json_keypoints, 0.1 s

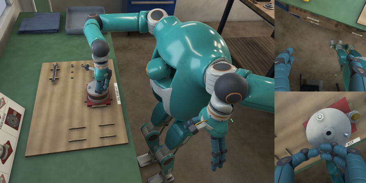R 383 -103 96, 0 0 -100, -66 -75 0, 1, tips 0 -11 129, 12 7 130, -12 7 130. L 233 399 265, 1 0 -100, 0 -100 0, 126, tips 0 75 145, 12 -74 147, -12 -74 147. Base. Camera 602 619 822, -36 -62 -69, -90 43 7
{"right": {"points": [382.7, -102.6, 215.6, 389.7, -94.8, 95.6, 375.9, -110.4, 95.6], "thumb": [0.0, -10.8, 128.6], "index": [11.5, 6.8, 130.3], "middle": [-11.5, 7.3, 130.4]}, "left": {"points": [231.8, 398.6, 384.9, 233.0, 325.9, 264.7, 233.1, 472.0, 265.2], "thumb": [0.0, 75.1, 145.4], "index": [11.5, -74.0, 146.5], "middle": [-11.5, -74.0, 146.5]}, "base": [0.0, 0.0, 0.000]}

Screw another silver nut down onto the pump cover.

{"right": {"points": [383.0, -102.9, 211.2, 389.7, -95.3, 91.2, 376.5, -110.3, 91.2], "thumb": [0.0, -6.7, 126.2], "index": [11.5, 2.3, 128.1], "middle": [-11.5, 2.7, 128.1]}, "left": {"points": [231.8, 398.5, 384.9, 233.0, 325.8, 264.6, 233.1, 471.9, 265.1]}, "base": [0.0, -0.1, 0.000]}
